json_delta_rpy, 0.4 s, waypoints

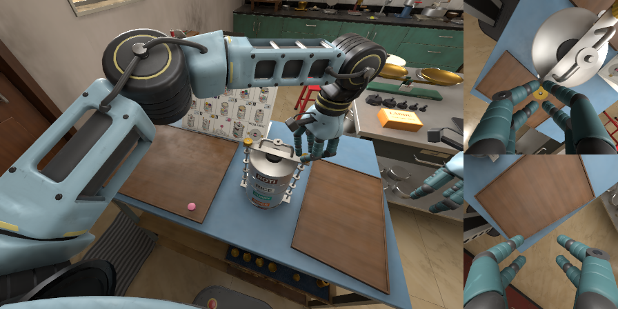R 439 -352 232, 0 0 -100, 74 -67 0, 48, tips 19 -32 131, 19 32 131, -19 33 131, -19 -32 131. L 476 -84 246, 0 0 -100, 83 55 0, 3, tips 19 10 131, 19 -9 131, -19 -11 131, -19 10 131. Base. Head 16 48. Camera 130 19 582, 64 18 -75, 27 -96 0

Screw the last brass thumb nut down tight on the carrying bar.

{"right": {"position": {"x": 0.0, "y": 0.1, "z": 0.1}, "grip": 0.44, "thumb": {"thumb_x": 0.0, "thumb_y": -0.2, "thumb_z": 0.0}, "index": {"index_x": 0.0, "index_y": 0.1, "index_z": 0.0}, "middle": {"middle_x": 0.0, "middle_y": 0.6, "middle_z": 0.0}, "ring": {"ring_x": 0.0, "ring_y": -0.3, "ring_z": -0.1}}, "left": {"position": {"x": -0.6, "y": 0.2, "z": -8.7}, "rotation": {"roll": 0.1, "pitch": 0.4, "yaw": 59.3}, "grip": 0.00, "thumb": {"thumb_x": 0.0, "thumb_y": -6.7, "thumb_z": -1.8}, "index": {"index_x": 0.0, "index_y": 9.6, "index_z": -2.7}, "middle": {"middle_x": 0.0, "middle_y": 9.3, "middle_z": -2.4}, "ring": {"ring_x": 0.0, "ring_y": -9.1, "ring_z": -2.9}}, "base": {"forward": 0.0, "left": 0.1, "turn_left": 0.0}}
